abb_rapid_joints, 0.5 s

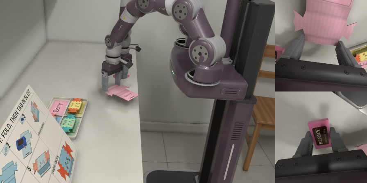R joints 8 43 8 125 5 4 -52, 370 -230 69, 1 0 -100, -64 77 0, 43. L joints -39 39 37 70 -1 33 1, 413 -91 72, 2 -1 -100, 62 79 0, 79. Torso joints 708. Base. Camera 337 1193 712, -4 -89 -46, -100 0 7
T_ROB_R: MoveAbsJ [7.7,43.3,7.6,124.9,4.9,3.7,-52.1], vmax, fine, tool0;
T_ROB_R: g_MoveTo 43.4;
T_ROB_L: MoveAbsJ [-38.6,38.6,37.3,69.9,-0.6,32.6,1.0], vmax, fine, tool0;
T_ROB_L: g_MoveTo 78.6;
Set_torso [708.5];
Set_base [0.0,0.0,0.0];

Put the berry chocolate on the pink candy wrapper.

T_ROB_R: MoveAbsJ [18.9,45.2,4.0,121.4,1.2,8.8,-69.8], vmax, fine, tool0;
T_ROB_R: g_MoveTo 40.8;
T_ROB_L: MoveAbsJ [-40.0,35.7,49.5,71.1,0.6,-3.8,-0.5], vmax, fine, tool0;
T_ROB_L: g_MoveTo 68.4;
